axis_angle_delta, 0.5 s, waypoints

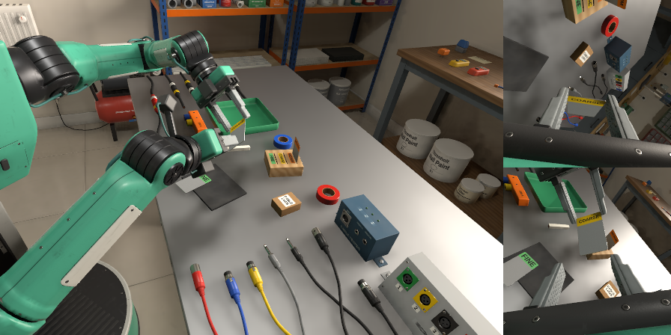R 502 324 187, -5 90 -43, 73 33 60, 62. L 465 451 180, 77 -16 -62, 64 23 73, 50. Camera 816 -135 580, -35 70 -62, 86 50 7

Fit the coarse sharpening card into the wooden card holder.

right position: -3.3 -1.9 -2.8; rotation: -0.23 0.66 -0.72 14.1
left position: 0.3 1.3 0.6; rotation: 0.97 -0.08 -0.21 22.6; gripper: 4.0
